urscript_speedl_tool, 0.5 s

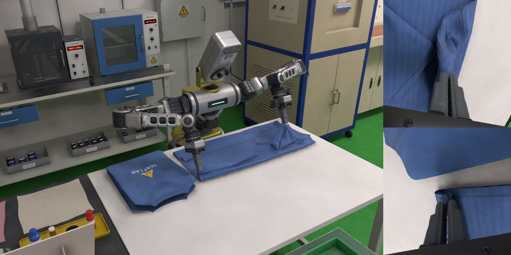R 6 806 1279, 19 92 -35, -44 40 81, 4. L 427 733 1565, 20 91 -35, 44 -40 -80, 2. Base. Camera 854, -1 43 90, 100 3 0

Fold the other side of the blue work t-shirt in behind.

speedl(in_tool([0.000, -0.023, 0.010, 0.00, 0.00, 0.00]), a=5) # right
rq_move(246) # right
speedl(in_tool([0.000, 0.024, 0.011, 0.00, 0.00, 0.00]), a=5) # left
rq_move(248) # left
set_base([-0.022, 0.000, 0.000])
